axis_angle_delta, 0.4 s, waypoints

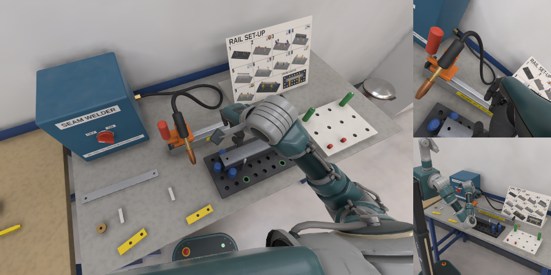R 406 -127 219, 1 -1 -100, 97 23 0, 26, tips 16 19 107, 16 75 108, 6 44 74, -10 40 65, -21 39 59. Base. Head -9 59. Camera 119 -14 702, 50 -7 -86, -15 -99 0

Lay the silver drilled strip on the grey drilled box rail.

position: -1.3 15.7 0.0; rotation: 0.12 0.12 -0.99 0.5; gripper: 2.5; thumb: 0.0 0.0 -0.1; index: 0.0 -0.1 0.0; middle: 0.0 -0.1 0.0; ring: 0.0 0.0 0.1; little: 0.1 0.0 0.0
base: 0.0 0.0 0.0
